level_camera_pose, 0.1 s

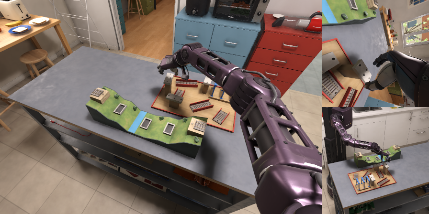R 38 452 600, 14 87 46, -96 0 28, 53, tips 13 6 105, 20 70 105, 5 73 105, -9 34 56, -18 33 50. Base. Head -12 49. Camera 602, 0 76 65, 100 0 0
R509613400514587546404500528053t500500500i500500500m500500500r500500500l500500500 B500500500 E500500

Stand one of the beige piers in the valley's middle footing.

R510619400514587547404500528045t500509500i500496500m500496500r500500499l500500499
